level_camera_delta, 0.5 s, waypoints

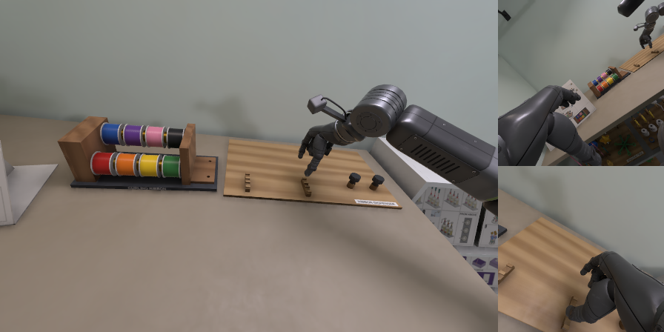R 187 299 456, -19 98 -1, -2 1 100, 41, tips 15 8 125, 15 86 126, 6 43 74, -10 40 66, -21 39 59. L -324 108 -179, 2 87 50, -3 50 -87, 96, tips 15 12 123, 21 -106 124, 4 -106 125, -13 -107 122, -28 -104 102. Base. Head -24 20. Camera 1175, 7 58 81, 99 -13 0

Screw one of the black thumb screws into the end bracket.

R654499498501504466501t500500500i500501500m500500499r500500499l500500500 L500500500 B500500500
